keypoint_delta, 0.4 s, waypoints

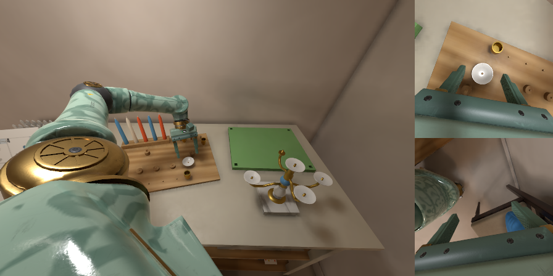R 441 617 -236, 0 100 0, 97 0 -25, 110. L -90 499 470, 14 90 -41, -94 -1 -33, 74. Base. Head 50 41. Camera 1389, 0 66 75, 100 0 0

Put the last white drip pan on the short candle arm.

R500500500 L498556499500499500500499501 B500500500
